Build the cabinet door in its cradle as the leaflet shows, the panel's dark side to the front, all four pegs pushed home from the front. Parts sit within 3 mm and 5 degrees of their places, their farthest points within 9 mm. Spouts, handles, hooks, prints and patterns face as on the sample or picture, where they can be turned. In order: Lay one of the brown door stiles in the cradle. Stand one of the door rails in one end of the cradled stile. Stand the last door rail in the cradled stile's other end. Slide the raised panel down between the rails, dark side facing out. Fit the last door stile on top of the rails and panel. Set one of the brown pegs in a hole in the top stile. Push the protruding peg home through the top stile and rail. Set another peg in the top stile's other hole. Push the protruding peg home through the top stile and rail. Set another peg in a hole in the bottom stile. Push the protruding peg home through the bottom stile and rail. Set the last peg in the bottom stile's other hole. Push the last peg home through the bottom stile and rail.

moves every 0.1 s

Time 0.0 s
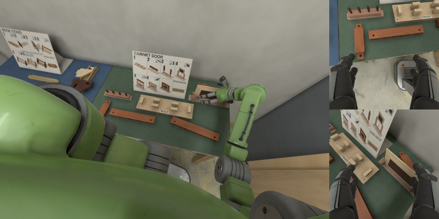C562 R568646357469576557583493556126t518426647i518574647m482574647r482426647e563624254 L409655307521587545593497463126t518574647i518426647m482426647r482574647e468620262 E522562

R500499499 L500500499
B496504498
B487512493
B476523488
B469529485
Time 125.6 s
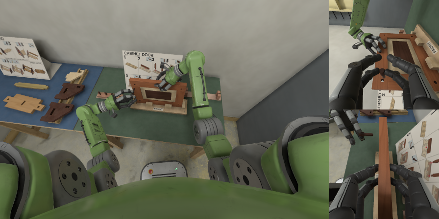C562 R494641368435576509512499599015t518485646i518516646m482516646r482485645e545618290 L458644349592500540501600499010t519513647i518487647m482483646r482508642e441636259 E495562

L503498503
L501499502
hold
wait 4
L500500500
hold
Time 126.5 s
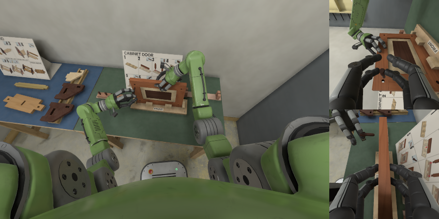C562 R494641368435576509512499599015t518485646i518516646m482516646r482485645e545618290 L458644350592500539500600499010t519513647i518487647m482483646r482508642e441635261 E495562

hold
hold
L498501504503499500500
L496502508505498500500
L497502508504499500500
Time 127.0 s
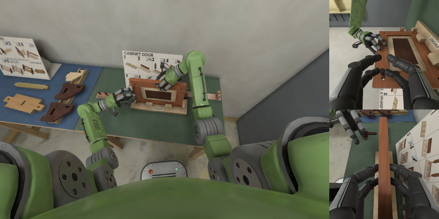C562 R494641368435576509512499599015t518485646i518516646m482516646r482485645e545618290 L457645353592498540500600504010t519513647i518487647m482483646r482508642e440635262 E495562

L499500506
L501500505
L502499506
L502499507
L501499507
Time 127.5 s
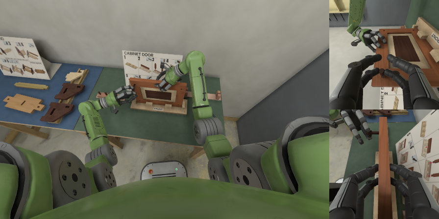C562 R494641368435576509512499599015t518485646i518516646m482516646r482485645e545618290 L457645356592498540500600504010t519513647i518487647m482482646r482508642e439634265 E495562

L501499505
hold
hold
hold
Lm500500501r500507500
Lm500499501r500506499
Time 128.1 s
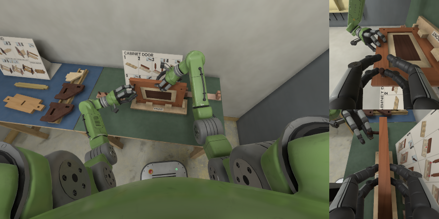C562 R494641368435576509512499599015t518485646i518516646m482516646r482485645e545618290 L457645357592498540500600504010t519513647i518487647m482482647r482508642e438634266 E495562

Lr500506499
L501500499m500501500r500508501
hold
Lm500501499
Lm500502498
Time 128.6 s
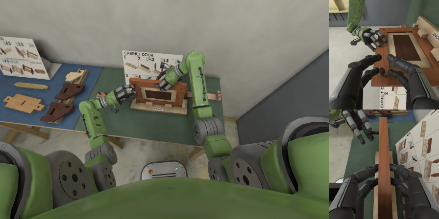C562 R494641368435576509512499599015t518485646i518516646m482516646r482485645e545618290 L457645357592498540500600504010t519513647i518487647m482481647r482518642e438634266 E495562

hold
hold
L499500492m500500501
L498499486m500499501
L499499485499498500500
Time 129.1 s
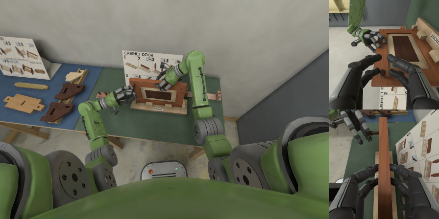C562 R494641368435576509512499599015t518485646i518516646m482516646r482485645e545618290 L457645354592498540500600504010t519513647i518487647m482482646r482519642e439635264 E495562

L500498488498496500500r500500502
L501497493498495500500r500498502
L501496499498495500500r500497502
L501498501498497500500r500498502
Lr500500502
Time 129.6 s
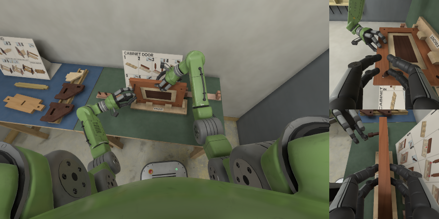C562 R493641368435576509512499599015t518485646i518516646m482516646r482485645e545618290 L457644352588500547500600500010t519513647i518487647m482482647r482517645e442636258 E495562

hold
L500499499
Lt500504500i500496500
Lt500509500i500491500m500496500r500504501
hold
Lr500504500
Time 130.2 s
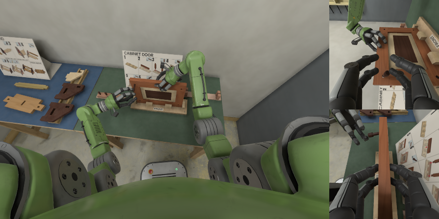C562 R494641368435576509512499599015t518485646i518516646m482516646r482485645e545618290 L457644352588500547500600500026t519521647i518479647m482479647r482521647e442636258 E495562

hold
Lm500499500
hold
L500500500
L500501502500502500500
L501503504500504500500
L501504506500505500500
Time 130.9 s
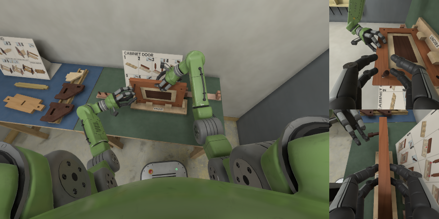C562 R494641368435576509512499599015t518485646i518516646m482516646r482485645e545618290 L457644353590500545500600500028t519522647i518478647m482478647r482522646e441636260 E495562

L500503507500505500500
L500502507
L501501506500502501500
L501500504
L501500502
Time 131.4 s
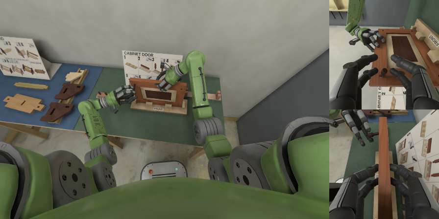C562 R494641368435576509512499599015t518485646i518516646m482516646r482485645e545618290 L457646356592500539500600500028t519522647i518478647m482478647r482522646e438634266 E495562

hold
hold
hold
L500499500t500491500i500508500m500510499r500491499
Lm500511498r500490498
Li500508500m500511498r500490498
